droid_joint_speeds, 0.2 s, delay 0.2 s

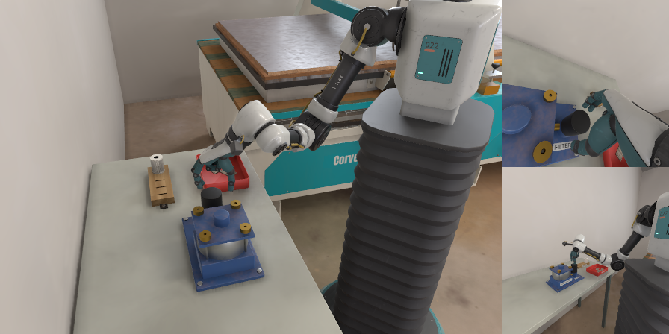R joints 12 21 105 -15 -104 65, 423 -429 157, 0 0 -100, 31 -95 0, 67, tips 15 6 124, 23 88 125, 6 88 125, -10 40 66, -22 39 59. Torso joints 457. Base. Camera 1114 103 754, -72 -44 -53, -52 86 -1

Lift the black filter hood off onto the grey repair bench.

[-0.08, 0.01, -0.11, 0.04, 0.18, 0.04, 0.29, 0.000, 0.000, 0.000, 0.000, 0.000, 0.000, 0.000, 0.000, 0.000, 0.000, 0.000, 0.000, 0.000, 0.000, 0.000, 0.000, 0.000, 0.000, 0.00]
